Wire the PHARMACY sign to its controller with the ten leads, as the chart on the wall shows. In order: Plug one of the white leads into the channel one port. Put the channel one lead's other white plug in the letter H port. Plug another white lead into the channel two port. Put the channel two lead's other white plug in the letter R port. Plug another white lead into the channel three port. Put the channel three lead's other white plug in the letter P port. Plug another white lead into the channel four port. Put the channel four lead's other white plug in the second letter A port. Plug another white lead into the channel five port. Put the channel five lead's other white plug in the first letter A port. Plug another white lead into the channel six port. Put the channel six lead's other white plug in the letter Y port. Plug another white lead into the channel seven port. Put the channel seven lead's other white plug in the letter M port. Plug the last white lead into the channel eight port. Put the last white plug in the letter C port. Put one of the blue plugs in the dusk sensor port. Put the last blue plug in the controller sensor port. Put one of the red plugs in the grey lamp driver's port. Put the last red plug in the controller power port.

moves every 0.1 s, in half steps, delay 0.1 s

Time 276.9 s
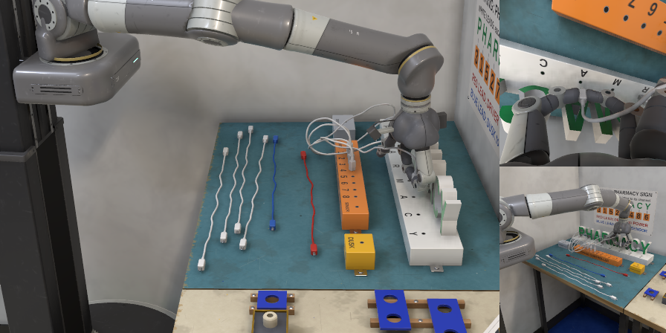C526 R579696630506600506481495598007t500484657i530626656m500514659r470626656e479601624

R486520501502498493500
R492518499501498494500
R505512493
R514508492
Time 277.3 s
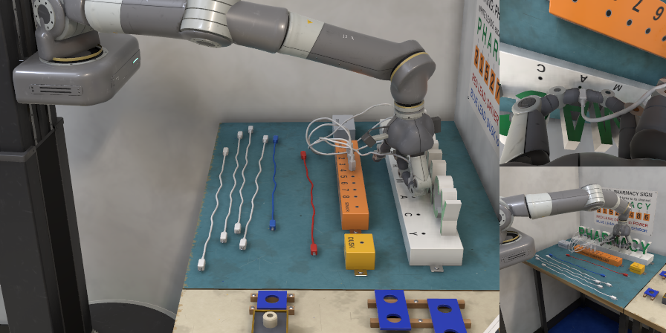C526 R577699630509599507480495598007t500484657i530626656m500514659r470626656e477601620

R515502490
R509500493
hold
R498500504
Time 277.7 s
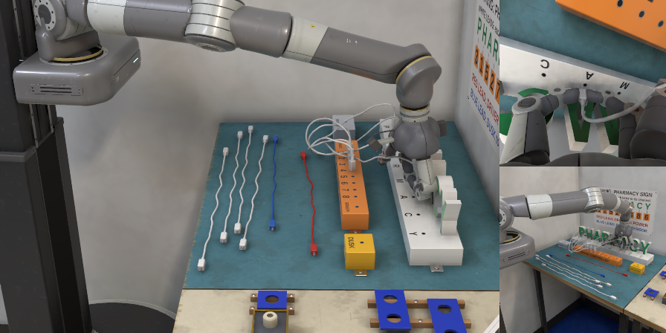C526 R580700628509599507480495598007t500484657i530626656m500514659r470626656e478604622

R491500507
R491506505
R494512502
hold
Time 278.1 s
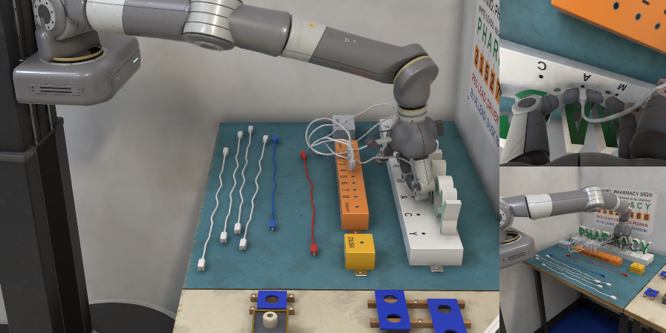C526 R579700629510599507480495598007t500484657i530626656m500514659r470626656e478603621

hold
R500504500
hold
hold
R500512500
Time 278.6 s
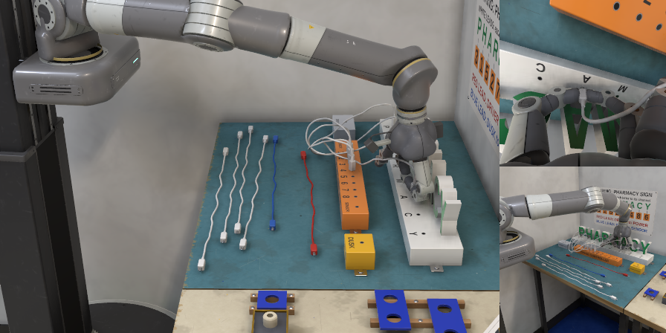C526 R578701629510599507480495598007t500484657i530626656m500514659r470626656e478603621

R500520500
R500524500
R500526500
hold
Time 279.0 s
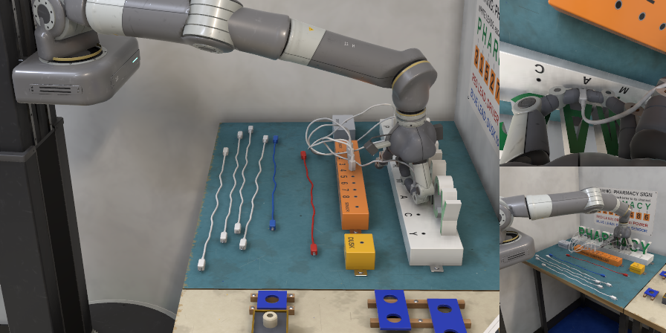C526 R578703629510599507480495598007t500484657i530626656m500514659r470626656e478604621

R500512500
R500504500
R500496500
R500494500
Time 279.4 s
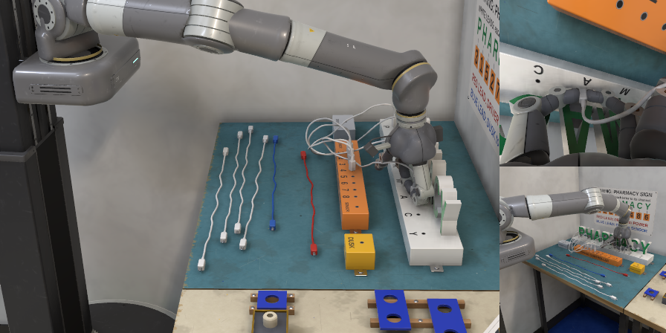C526 R578703629510599507480495598007t500484657i530626656m500514659r470626656e478604622

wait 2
Rt500491501i500499501m500508501r500499501
R500496500t500490501m500510501
Rt500489501m500511501
Rt500495501m500505501
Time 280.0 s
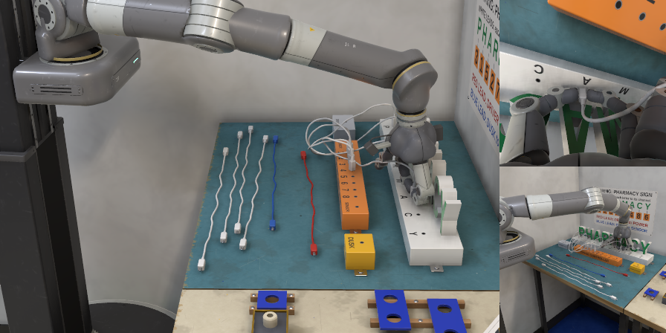C526 R579702629510599507480495598015t500479658i530626656m500518659r470625656e478604621

Rt500499500m500499500
Rt500502500
hold
hold
R504472502501500492500
